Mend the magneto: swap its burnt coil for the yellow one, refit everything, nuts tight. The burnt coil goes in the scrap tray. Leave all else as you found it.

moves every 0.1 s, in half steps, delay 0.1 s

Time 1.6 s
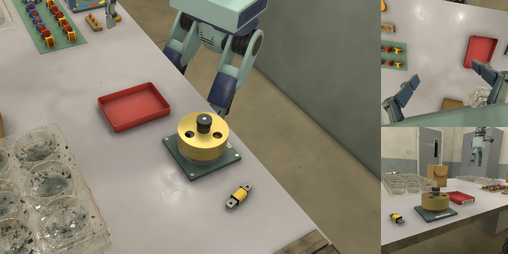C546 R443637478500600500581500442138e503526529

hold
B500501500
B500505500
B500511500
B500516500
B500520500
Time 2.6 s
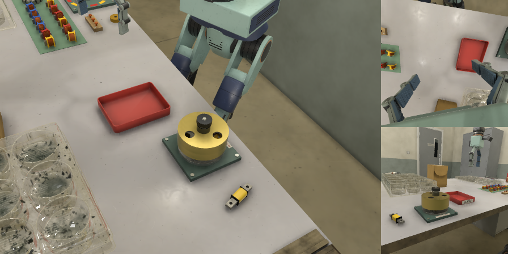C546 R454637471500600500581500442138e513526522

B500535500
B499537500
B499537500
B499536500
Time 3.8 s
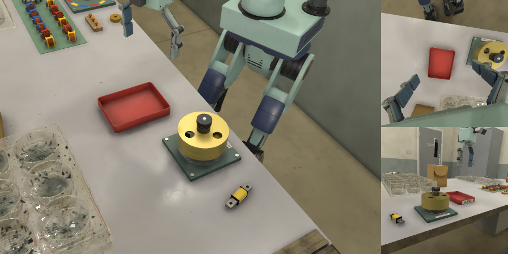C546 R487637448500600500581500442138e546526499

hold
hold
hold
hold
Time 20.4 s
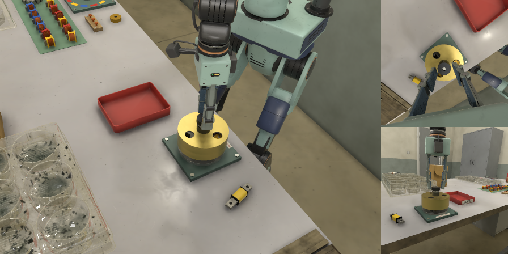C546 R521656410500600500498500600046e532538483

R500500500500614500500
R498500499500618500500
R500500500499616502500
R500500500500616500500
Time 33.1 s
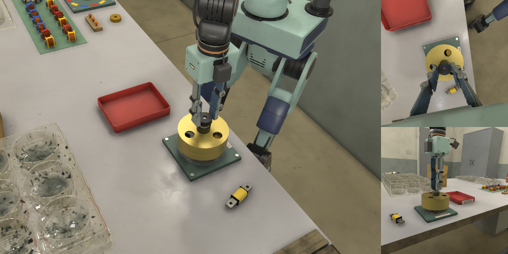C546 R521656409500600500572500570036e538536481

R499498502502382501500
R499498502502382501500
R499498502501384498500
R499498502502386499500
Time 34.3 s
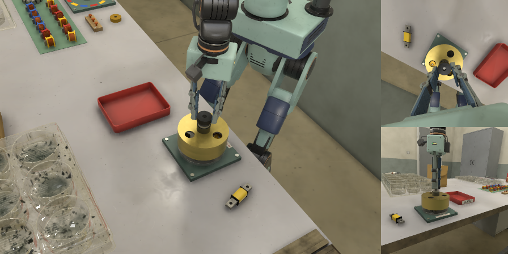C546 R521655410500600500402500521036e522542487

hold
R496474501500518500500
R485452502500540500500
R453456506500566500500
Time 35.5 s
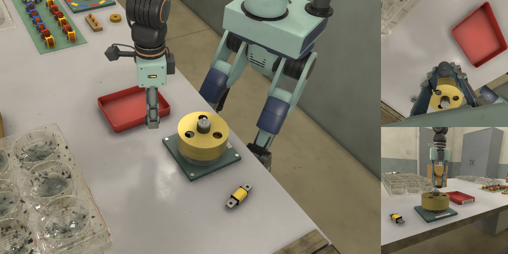C546 R486665413501600500500500600036e514551481

R479582501499572502500
R494562500499548502500
R500542500499526502500
R499522502
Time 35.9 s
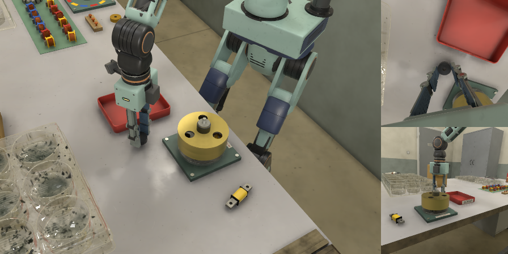C546 R481680413501600500542500591036e513557476

R502510501500502500518
hold
hold
hold
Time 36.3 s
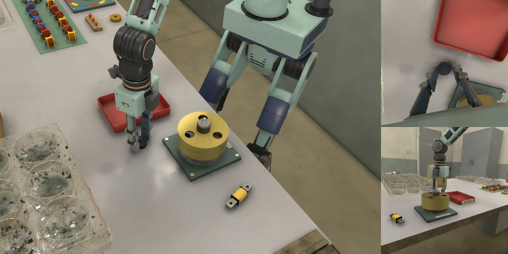C546 R481683413500600500546500589045e513558474

hold
hold
R500474500500516500500
R502446499500536500500
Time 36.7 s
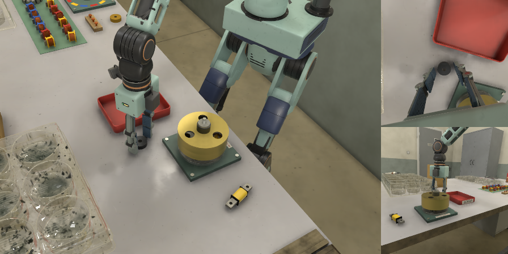C546 R482683413501600500547500588054e513558474

R513420499499562502497
R527410499502584501500
R547412496500592500500
R564422494500592500500
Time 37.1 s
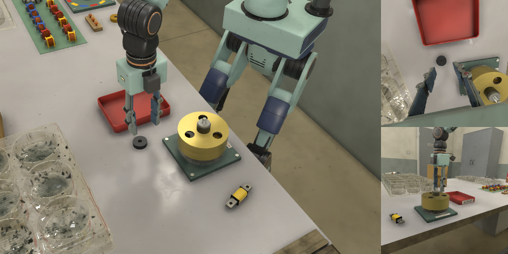C546 R487663412500600499589501545051e525546477

R572428494500592500500
R579430492501594498500
R589448493501594498500
R595472492502594499500
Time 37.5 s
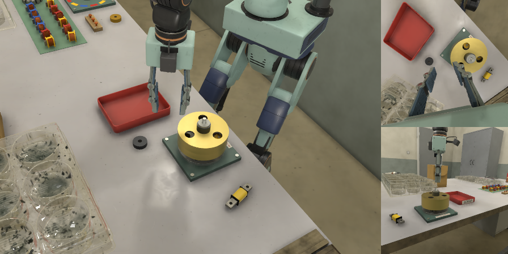C546 R504649411500600499597500477051e541536480

R593504494502586499500
R581530492500574500500
R547554496500544500500
R517564498
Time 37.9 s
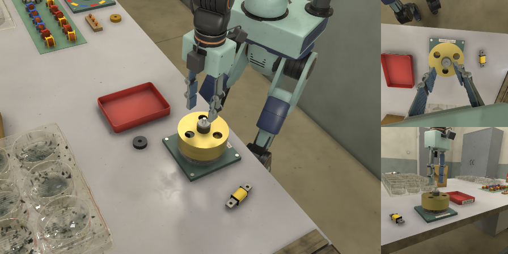C546 R520652410499600500575500433051e549534479

R500554500501502498500
R498534499500500500470
R500516500
hold
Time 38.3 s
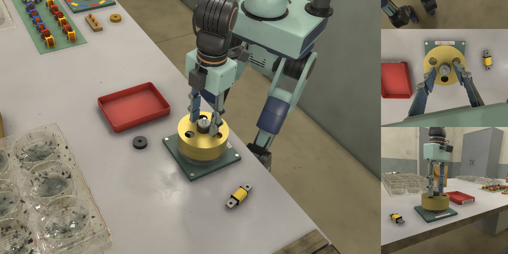C546 R521662410500600500573501431049e548538474

hold
hold
hold
hold
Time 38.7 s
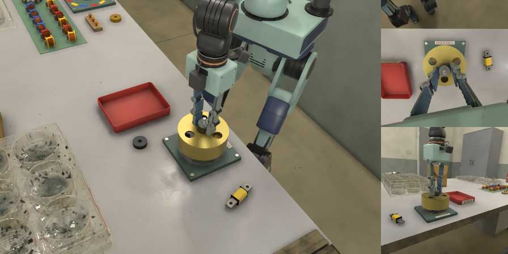C546 R521662410499600500573501431033e548538473

hold
R500488500
R500478500
R500466500498500499500
R500460500
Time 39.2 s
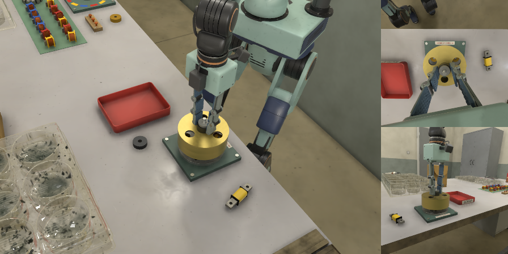C546 R521661410500600501573501431033e548537474

R500452500
R501450498
R501434498
R496420499
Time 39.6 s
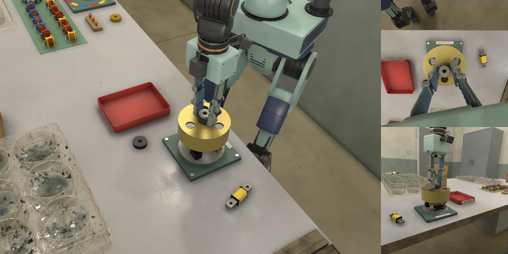C546 R521653410500600500573500431033e550535478

R479412486
R458426470
R434460451
R422500444
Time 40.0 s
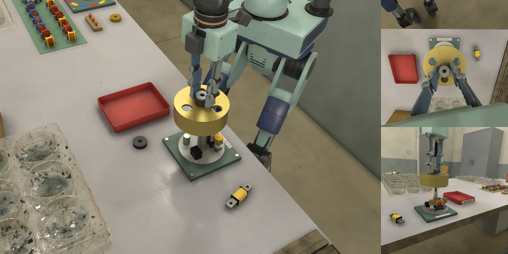C546 R517637406500600500573500431033e550533480

R418530443
R424546445
R427556447
R431558449
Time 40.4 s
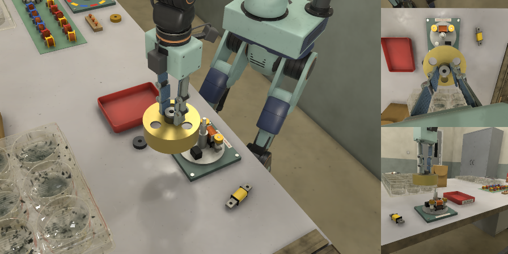C546 R498645393501600501573500431033e537550464

R431558449
R432560451
R448564461
R466562472
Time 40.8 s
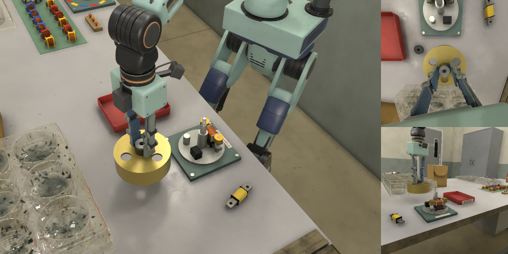C546 R484658383500600501573500431033e529565456

R484548483
R494530492
R500510500
R502506501500500500519
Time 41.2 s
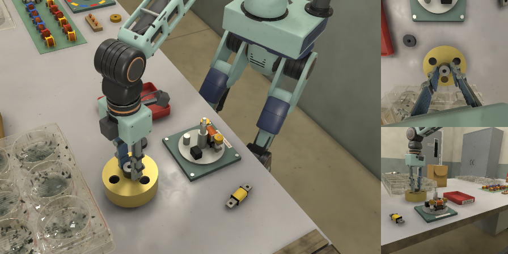C546 R480671380500600500573500431033e525577452

hold
hold
hold
hold
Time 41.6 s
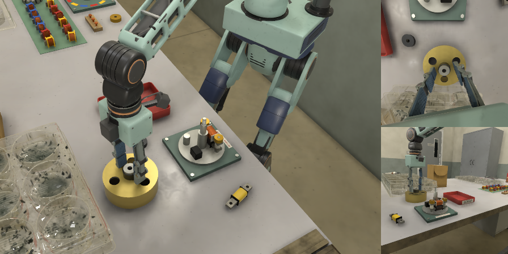C546 R480671379500600500573500431052e524577451

hold
hold
hold
R499476502500520500500
R503448505500546500477
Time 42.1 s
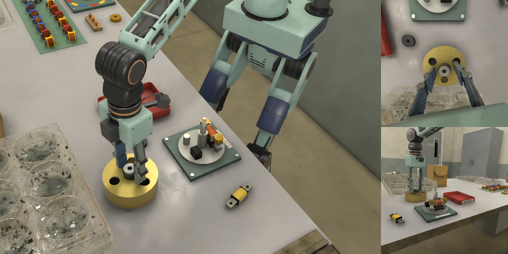C546 R480671380500600500571500430052e524577451

R517434515500576500500
R534442530500600500500
R551454549500610500500
R564466563500612500500
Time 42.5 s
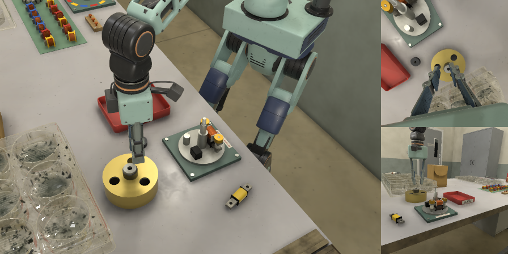C546 R485658384500600499517499402029e530567454

R571472568502616501500
R571472567502614499500
R571474568502614499500
R572476571502614499500
